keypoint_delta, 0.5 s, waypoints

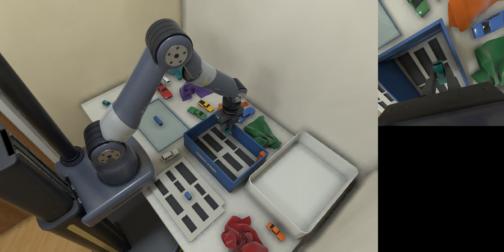R 158 781 582, -1 100 0, 87 1 49, 24. Base. Camera 1690, 0 80 60, 100 1 0

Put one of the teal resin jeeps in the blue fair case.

R528558471525501508479500490 B500500500
